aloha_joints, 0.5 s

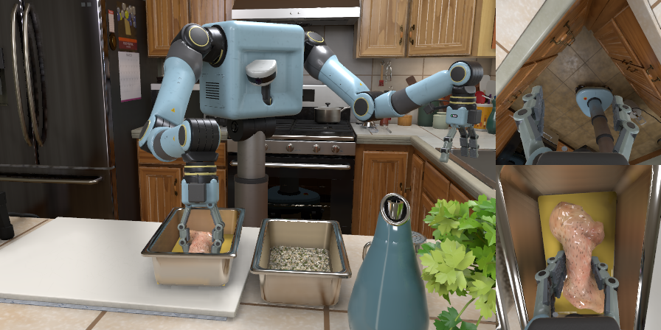R joints 27 33 74 25 -93 31, 527 -513 30, 17 -11 -98, -64 -77 -3, 42. L joints 53 0 62 0 -115 0, 614 241 141, 0 0 -100, 0 -100 0, 104. Torso joints 568. Camera 1259 -935 386, -79 58 -21, 59 81 0
[0.924, -0.001, 1.085, -0.001, -2.002, 0.000, 1.00, 0.476, 0.571, 1.299, 0.437, -1.620, 0.533, 0.40, 0.568]

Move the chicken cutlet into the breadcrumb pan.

[0.923, 0.000, 1.087, 0.000, -2.003, 0.000, 1.00, 0.489, 0.590, 1.345, 0.454, -1.677, 0.547, 0.38, 0.568]
